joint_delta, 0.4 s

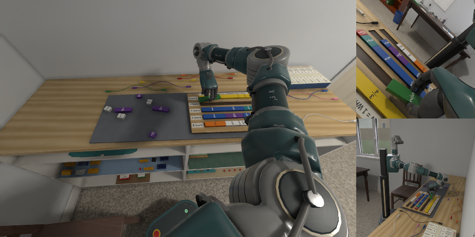R joints 94 55 -114 55 -66 114 15, 466 -454 67, -6 0 -100, -96 29 6, 21, tips 15 29 124, 23 65 125, 6 64 125, -10 44 55, -22 42 50. Torso joints 610. Base. Head -32 52. Camera 117 -45 544, 52 -32 -79, -53 -85 0

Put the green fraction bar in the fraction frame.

R481532515476549486577485t502519494i499491497m500490496r500500500l500500500 B500500500
